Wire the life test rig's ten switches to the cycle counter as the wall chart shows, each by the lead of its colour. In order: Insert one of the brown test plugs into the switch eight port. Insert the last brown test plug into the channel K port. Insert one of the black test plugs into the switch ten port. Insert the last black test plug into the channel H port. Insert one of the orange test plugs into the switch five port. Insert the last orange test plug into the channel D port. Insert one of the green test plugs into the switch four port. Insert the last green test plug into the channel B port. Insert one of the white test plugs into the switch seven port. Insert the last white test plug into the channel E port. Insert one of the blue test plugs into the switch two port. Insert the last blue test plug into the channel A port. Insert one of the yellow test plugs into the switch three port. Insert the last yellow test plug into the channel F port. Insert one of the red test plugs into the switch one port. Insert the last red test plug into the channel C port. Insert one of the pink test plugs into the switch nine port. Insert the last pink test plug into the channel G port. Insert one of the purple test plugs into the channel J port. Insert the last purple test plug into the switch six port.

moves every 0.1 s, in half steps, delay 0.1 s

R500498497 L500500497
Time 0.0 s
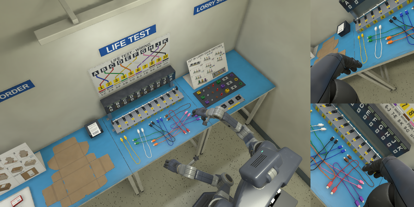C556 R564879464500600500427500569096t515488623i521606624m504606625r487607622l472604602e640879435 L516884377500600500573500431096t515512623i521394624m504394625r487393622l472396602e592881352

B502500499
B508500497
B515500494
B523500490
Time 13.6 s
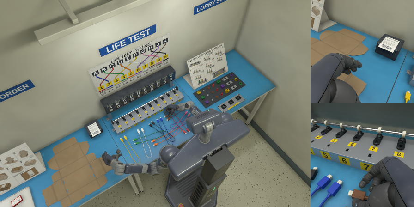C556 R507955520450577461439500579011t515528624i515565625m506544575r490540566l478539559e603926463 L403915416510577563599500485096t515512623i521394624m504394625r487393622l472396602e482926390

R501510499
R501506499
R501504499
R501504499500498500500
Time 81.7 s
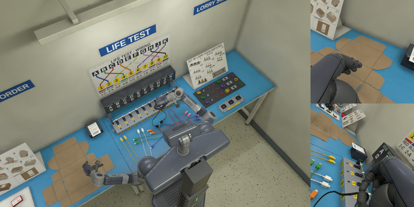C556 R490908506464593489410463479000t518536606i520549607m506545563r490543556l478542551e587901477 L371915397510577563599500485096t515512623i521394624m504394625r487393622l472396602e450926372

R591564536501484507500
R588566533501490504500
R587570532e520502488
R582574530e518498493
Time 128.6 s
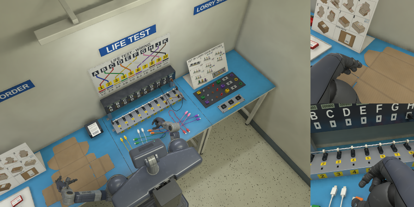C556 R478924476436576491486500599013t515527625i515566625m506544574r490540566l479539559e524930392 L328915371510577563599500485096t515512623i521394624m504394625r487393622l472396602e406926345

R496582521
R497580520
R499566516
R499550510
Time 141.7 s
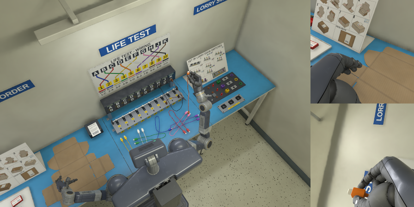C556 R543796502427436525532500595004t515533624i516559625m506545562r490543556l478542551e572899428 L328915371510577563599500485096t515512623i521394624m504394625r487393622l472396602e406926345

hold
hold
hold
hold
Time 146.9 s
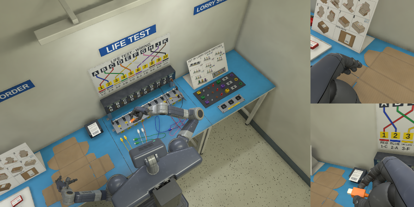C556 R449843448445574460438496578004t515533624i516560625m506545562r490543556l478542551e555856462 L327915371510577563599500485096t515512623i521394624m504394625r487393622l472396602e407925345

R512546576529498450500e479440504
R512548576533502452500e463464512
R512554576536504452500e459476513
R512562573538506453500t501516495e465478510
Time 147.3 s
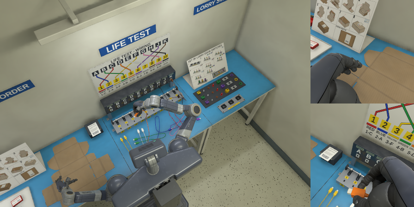C556 R453855467479595478437504577004t515533624i516560625m506545562r490543556l478542551e550846464 L328915371510577563599500485096t515512623i521394624m504394625r487393622l472396602e406926345

R513570569538506453500e466482509
R515580565538506453500e466488509
R513588561538506456500e465490507
R515596556538506456500e459492507
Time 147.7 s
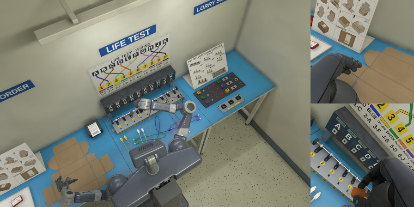C556 R457872483515599505441505581004t515533624i516560625m506545562r490543556l478542551e542842466 L327915371510577563599500485096t515512623i521394624m504394625r487393622l472396602e406926345

R516604555536504454500e452498509
R516610552534504457500
R515612551534504460500
R513616549532502464500e436540511
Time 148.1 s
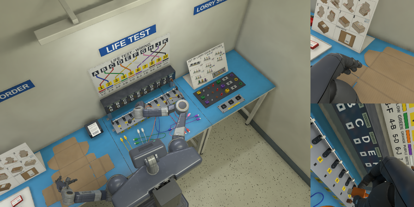C556 R462895497548584527446504584004t515533624i516560625m506545562r490543556l478542551e532843468 L327915371510577563599500485096t515512623i521394624m504394625r487393622l472396602e406926345

R509616548528502469500e439548508
R502612555521502476500e438558503
R494606561514500486500e448562499 Le500500500
R488594555507498493500e458558495
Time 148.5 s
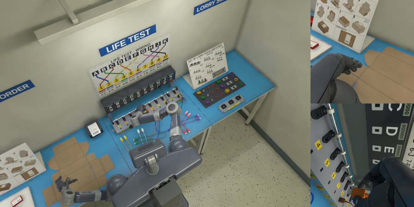C556 R465919510566564538449501586004t515533624i516560625m506545562r490543556l478542551e518853470 L327915371510577563599500485096t515512623i521394624m504394625r487393622l472396602e406926345

R488580544504498499500e465552493
R490564524
R494550509
R497534500
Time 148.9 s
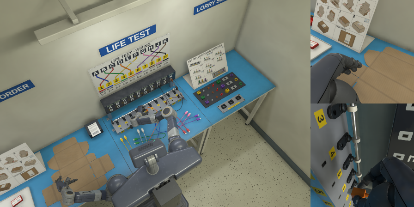C556 R463935519568561540449500586004t515533624i516560625m506545562r490543556l478542551e511864468 L327915371510577563599500485096t515512623i521394624m504394625r487393622l472396602e406926345

R500524497
R501512499
hold
hold
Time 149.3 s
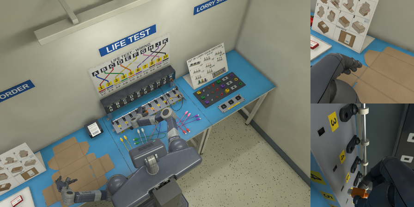C556 R462940519567562541448500586004t515533624i516560625m506545562r490543556l478542551e510868468 L327915371510577563599500485096t515512623i521394624m504394625r487393622l472396602e406926345

hold
R501504499500498508500
R501508499500498514500
R503508497502500510500
R503506500501500504500
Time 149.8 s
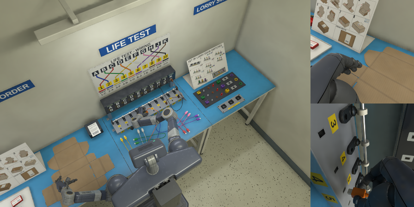C556 R462941519563566541448496585004t515533624i516560625m506545562r490543556l478542551e512869468 L327915371510577563599500485096t515512623i521394624m504394625r487393622l472396602e406926345

hold
R501500499
hold
hold
R504502499
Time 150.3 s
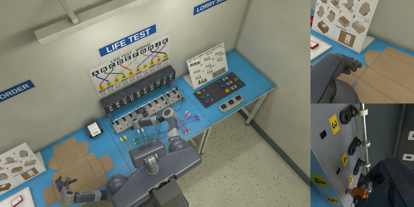C556 R462942519562566542448496585004t515533624i516560625m506545562r490543556l478542551e512869468 L327915371510577563599500485096t515512623i521394624m504394625r487393622l472396602e406926345

R504504499
R504508499
R503510497501500501500
hold
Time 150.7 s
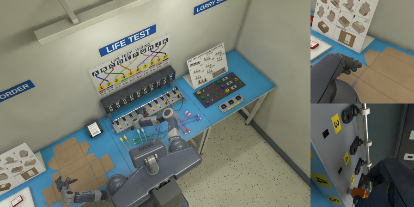C556 R462943519562566542448496585004t515533624i516560625m506545562r490543556l478542551e512870468 L327915371510577563599500485096t515512623i521394624m504394625r487393622l472396602e406926345

R503504497
hold
hold
R506506497503500503500t504518494i504480492m500500501
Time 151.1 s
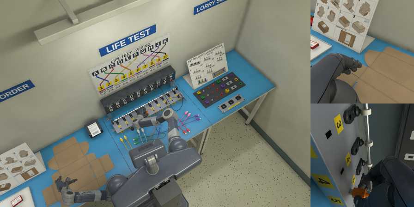C556 R462944519562566542448494585004t514534624i516560625m506545562r490543556l478542551e512870468 L327915371510577563599500485096t515512623i521394624m504394625r487393622l472396602e406926345

R507508496506500506500t505528488i506471486e497500500
R507514493509502506500t506530487i506469484e497506497
R507520490509500506500i505468484
R510524490510500507500
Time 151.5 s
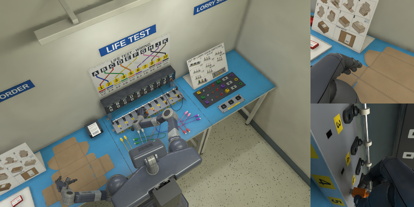C556 R462944518560566545448489585003t514535623i516560625m506545563r490543556l478542551e512871467 L327915371510577563599500485096t515512623i521394624m504394625r487393622l472396602e406926345

R511528489511500508500
R511532489507500507500t505529486
R510532490503500506500
R510530493
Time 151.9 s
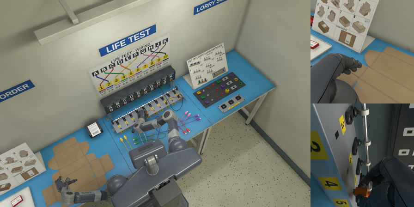C556 R462946517557564552449477583001t511538622i515562626m506545563r490543556l478542551e512874467 L327915370510577563599500485096t515512623i521394624m504394625r487393622l472396602e407926345

R510528496
hold
hold
hold
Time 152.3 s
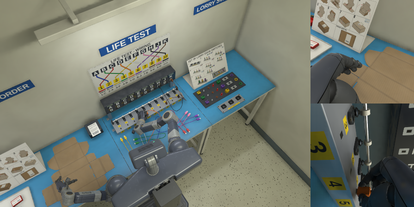C556 R462947517556563554449475582000t507540621i515564626m506545563r490543556l478542551e512875466 L327915370510577563599500485096t515512623i521394624m504394625r487393622l472396602e407926345

R504508501483502492500t510521491i506466484m500500499
R499494507474502486500t510518494i506469487
R499496504482500493500t509516495i505472489
Rt508515495i503476490
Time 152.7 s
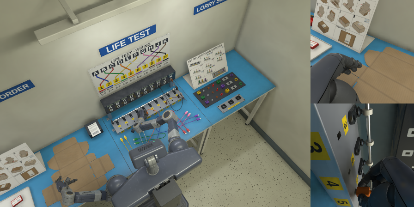C556 R462946518560565547449485585000t508539621i516563626m506545563r490543556l478542551e511873467 L327915371510577563599500485096t515512623i521394624m504394625r487393622l472396602e407926345

R503500497t508515495i504479492
R503500497499500499500i504480493
Rt507515495i504481493
R501502499t506514495i503481493
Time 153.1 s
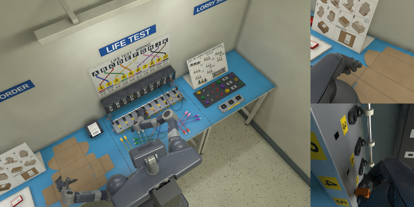C556 R462946518560566546449488585002t509537622i516562626m507545562r490543556l478542551e512872467 L327915371510577563599500485096t515512623i521394624m504394625r487393622l472396602e406926345

Rt504512497i501484495
R500500500494500497500t502505499i500493498
R500498503487500493500t500499500i500501500e493488501
R500498503489498494500t500499500i500502500
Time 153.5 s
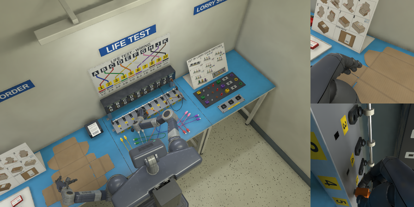C556 R462946518561566544449490585003t509536623i516563626m507545562r490543556l478542551e511872467 L327915371510577563599500485096t515512623i521394624m504394625r487393622l472396602e407926345

Rt500497500i500503500
Rt500497500i500504500
R503496500
R504478501t502498500i500501500m500499502r500499502l500499501
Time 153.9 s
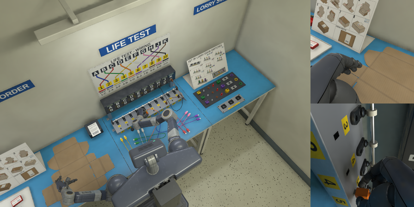C556 R462946518562566541448496585007t509533623i516566626m507545562r490543556l478542551e511871467 L327915371510577563599500485096t515512623i521394624m504394625r487393622l472396602e406926345

R507458504t504497501m500499507r500497503l500499504
R507466504t504497501i499499499m500499508r500496505l501498506
R504486501t504497501i499499499m500499507r500499506
Rm500500502r500500505l500500502
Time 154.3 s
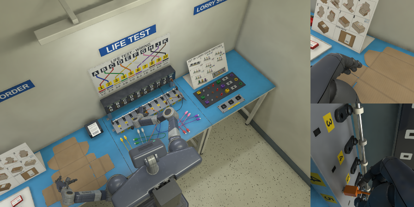C556 R463940519562566541448496585011t513530624i516567626m507544569r490540560l478540555e514867468 L327915371510577563599500485096t515512623i521394624m504394625r487393622l472396602e406926345

Rm500500502l500500502
Rt501501500i500498500m500500504r500500503l500499503
R500500500499502496500t501504500i500496500l501499503
R499500501496502493500i500496500r500500502
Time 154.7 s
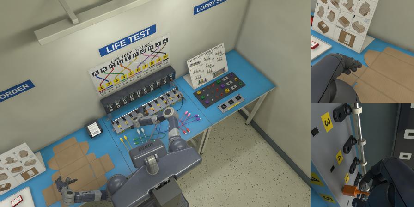C556 R463940519562566541448496585011t515529624i515566625m507543572r490540564l478539558e513867468 L327915371510577563599500485096t515512623i521394624m504394625r487393622l472396602e406926345

R497500500496500493500i500495500
R500500500t500503500i500495500
Ri501495500
Rt500503500i501495500
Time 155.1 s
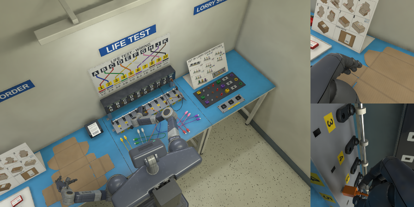C556 R462940520566564539448500586004t515533624i515561625m507543575r490540566l479539560e511867468 L327915371510577563599500485096t515512623i521394624m504394625r487393622l472396602e406926345

R503500497t500503500i501495500
R504502496t500503500i500495500
R506506494503500503500t500503501i501494500
R507510493507500504500t500504500i501494499
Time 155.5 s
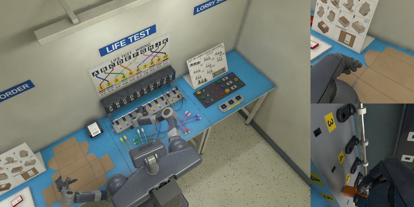C556 R462940519566564540448500586000t515535624i516556626m507543575r490540566l479539560e511868468 L327915371510577563599500485096t515512623i521394624m504394625r487393622l472396602e406926345

R508516491507500504500t500505500
R508522491506500506500t501504499i501493498e496508499
R508530489507500507500t502508497i502487496m500500498r500500498l500500499e497514497
R510536487509500508500t503513495i503481493m500500497r500500497l501500497
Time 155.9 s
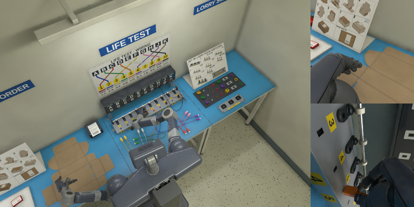C556 R463941518563564544448492585000t514538625i516557627m507543575r490540566l479539560e512868468 L327915371510577563599500485096t515512623i521394624m504394625r487393622l472396602e406926345

R511532489504500504500t503514495i504478492m500500497
R508532489m500500497r500500497
R508532491m500500497r500500497l501500497
Rt504509497m500500497
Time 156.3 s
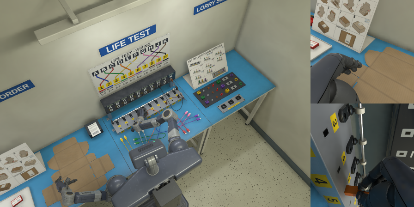C556 R463942518561562549449484584000t512543623i515559627m507543571r490540563l479539557e511870467 L327915370510577563599500485096t515512623i521394624m504394625r487393622l472396602e406926345

Rm500500497r500500497
Rm500500497r500500497l500500498
Ri504477492m500500497
R506516500482500493500t503505498i503482494m500500499r500501500
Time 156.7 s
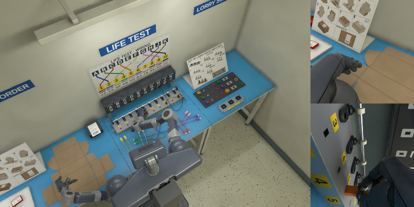C556 R463942518561562549449484584000t512543623i515559627m507543567r490540559l479539554e511871467 L327915371510577563599500485096t515512623i521394624m504394625r487393622l472396602e407926345

R500498508470502488500t503495500i501495497m500500504r500500502l500500502
R500494508476500490500t502487501i499508499m500500506r499501505l500500504
R503496503t501487501i499510499m500500503l500500504
Rt500488501i499512499m500500502r500500504
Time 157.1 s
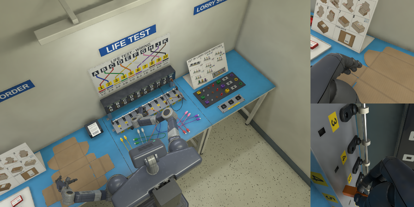C556 R463941519565564540448499586001t515535624i516559626m507543571r490540562l479539556e511868468 L327915371510577563599500485096t515512623i521394624m504394625r487393622l472396602e406926345

Rt500494501i500505500m500500502r500500502l500500502
Rt500499500i500501500r500500502
Rm499500502l500500502
Rm499500502
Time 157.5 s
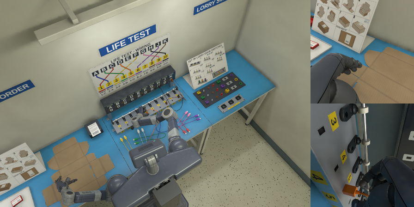C556 R463941519565565540448500585013t515527624i515567625m507543573r490540565l478539559e512868468 L327915371510577563599500485096t515512623i521394624m504394625r487393622l472396602e406926345

hold
hold
R503498500
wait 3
R501500499e503520497
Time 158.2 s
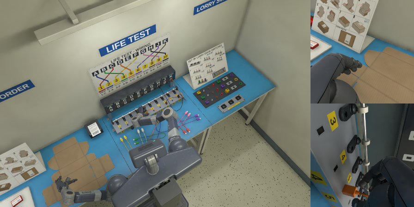C556 R463941519565565540448500585012t515528624i515567625m506543574r490541566l478539559e512868468 L327915371510577563599500485096t515512623i521394624m504394625r487393622l472396602e406926345

Re515546493
Re523562488
R503500500500500500500e520566483
Re515566479
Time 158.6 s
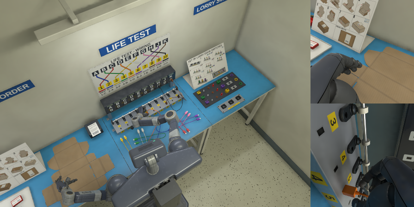C556 R463941519565565540448500585012t515528624i515567625m506543574r490541566l478539559e515876467 L327915371510577563599500485096t515512623i521394624m504394625r487393622l472396602e406926345

Re511564474
Re508562472
R501498499e503560469
Re500558466
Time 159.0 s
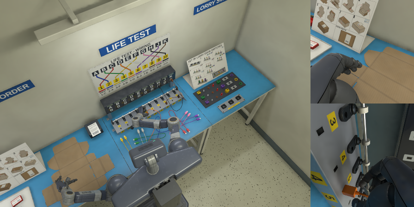C556 R463941519565565539448500586012t515528624i515567625m506543574r490541566l478539559e518890461 L327915371510577563599500485096t515512623i521394624m504394625r487393622l472396602e406926345

Re494556463
Re490552462
Re485548461
Re483544458
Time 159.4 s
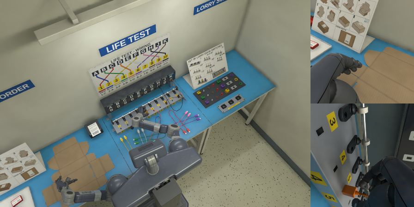C556 R463941519565565539448500586012t515528624i515567625m506543574r490541566l478539559e518903453 L327915371510577563599500485096t515512623i521394624m504394625r487393622l472396602e406926345

Re480540458
Re478536459
Re476532459
Re474526461
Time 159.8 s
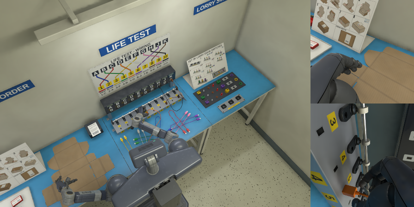C556 R463941519565565539448500586012t515528624i515567625m506543574r490541566l478539559e514912444 L327915371510577563599500485096t515512623i521394624m504394625r487393622l472396602e406926345

Re473522462
Re470520462
Re470518462
Re474512469
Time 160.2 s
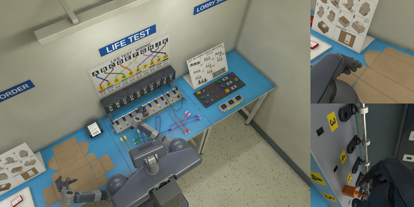C556 R463941519565565539448500586012t515528624i515567625m506543574r490541566l478539559e508917435 L327915371510577563599500485096t515512623i521394624m504394625r487393622l472396602e406926345

hold
hold
hold
R493494493
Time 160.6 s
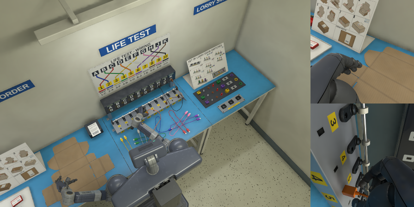C556 R462941519565564540448500585012t515528624i515567625m506543574r490541566l478539559e505919431 L327915371510577563599500485096t515512623i521394624m504394625r487393622l472396602e406926345

R483486483
R479466473
R487446465499500501500
R509428453496494513500
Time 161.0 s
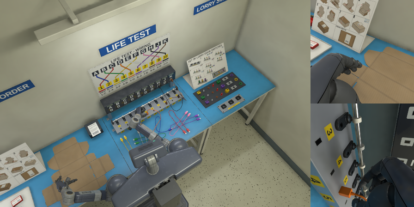C556 R459936515565565540448500585012t515528624i515567625m506543574r490541566l478539559e503918431 L327915371510577563599500485096t515512623i521394624m504394625r487393622l472396602e406926345

R533422440492486526500
R550440434488480538500
R554464433483478545500
R543482433481478548500
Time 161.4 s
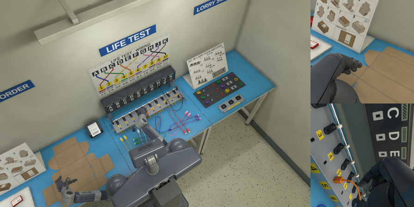C556 R465922502543580541439492579012t515528624i515567625m506543574r490541566l478539559e509923424 L327915371510577563599500485096t515512623i521394624m504394625r487393622l472396602e406926345

R529496430478480551500
R519504432474484550500
R515508433468486547500
R509512433461484543500
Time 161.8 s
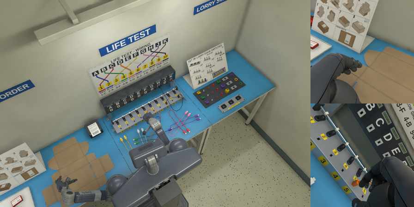C556 R469922486504595529433481572012t515528624i515567625m506543574r490541566l478539559e518929409 L327915371510577563599500485096t515512623i521394624m504394625r487393622l472396602e406926345

R508516435455484537500
R505518438452482532500
R502520438449478526500
R502524438449474520500
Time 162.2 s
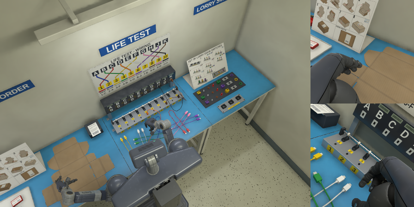C556 R468925470476597495428486568012t515528624i515567625m506543574r490541566l478539559e520930402 L327915371510577563599500485096t515512623i521394624m504394625r487393622l472396602e406926345

R499532438452470517500
R498548442452466515500
R498562448456466513500
R500568466468474510500
